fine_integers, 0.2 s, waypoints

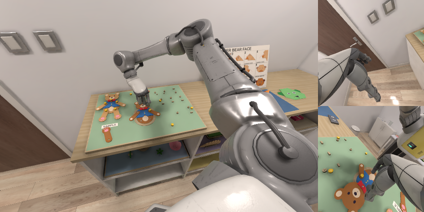R 570 -259 85, 2 -4 -100, -100 -3 -2, 25, tips 15 22 122, 17 79 123, 7 47 80, -11 43 71. L 565 369 334, 0 0 -100, -100 0 0, 104, tips 9 10 133, 25 -112 135, 6 -113 135, -11 -113 131. Base. Head -35 42. Camera 124 -47 500, 61 -43 -67, -57 -82 0
56952,-25938,8452,22390,-21753,646,2475,1504,2211,12185,1681,7920,12348,671,4692,8010,-1075,4342,7127,56450,36940,33409,22195,-22179,-8,10370,877,990,13309,2491,-11246,13485,646,-11257,13531,-1138,-11325,13128,0,0,0,-6120,7331

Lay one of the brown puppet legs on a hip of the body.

56270,-26097,8403,13933,-28173,403,2544,1493,2241,12177,1663,7879,12362,670,4649,7984,-1030,4339,7094,56437,36961,33409,22217,-22188,-17,10370,877,990,13309,2491,-11246,13485,646,-11257,13531,-1140,-11325,13129,-3,-3,2,-6113,7331
